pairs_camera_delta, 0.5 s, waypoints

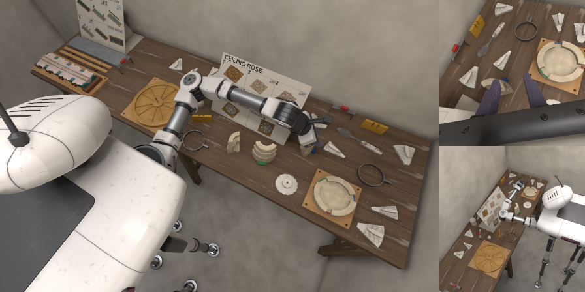R 360 -29 808, 71 29 64, 4 89 -45, 39. Base. Camera 965, -7 -45 -89

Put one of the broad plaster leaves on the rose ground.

position x=+119 y=+161 z=-13 rotation rx=+1.1 ry=+9.6 rz=+17.7 | base forward=+0 left=+0 turn_left=+0.0
